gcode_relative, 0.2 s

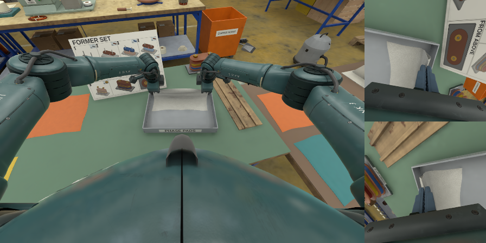R 649 -111 926, 38 -1 -92, -92 -1 -38, 2. L 650 127 926, 38 0 -93, 93 1 38, 2. Base. Head 0 55. Camera 101 0 1420, 57 0 -82, 0 -100 0

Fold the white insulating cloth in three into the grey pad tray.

T1 G91 G1 X-11.1 Y0.0 Z-6.1 A0.0 B-0.6 C0.0 S2.9
T2 G91 G1 X-11.6 Y-0.1 Z-5.5 A0.0 B-0.6 C0.0 S2.9
